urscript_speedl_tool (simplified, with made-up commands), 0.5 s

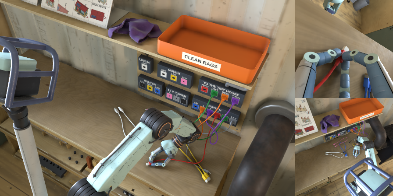R 20 1277 851, -77 55 -33, -57 -36 74, 6, tips 0 -15 146, 4 2 141, -10 9 145. Base. Camera 1298, 0 70 72, 100 0 0

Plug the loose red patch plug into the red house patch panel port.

speedl(in_tool([0.001, 0.001, -0.001, 0.00, 0.00, 0.00]), a=5)
rq_move(255)
set_thumb([0.000, -0.004, 0.002])
set_index([0.006, 0.002, 0.002])
set_middle([-0.004, 0.005, 0.003])
set_base([0.000, 0.000, 0.000])
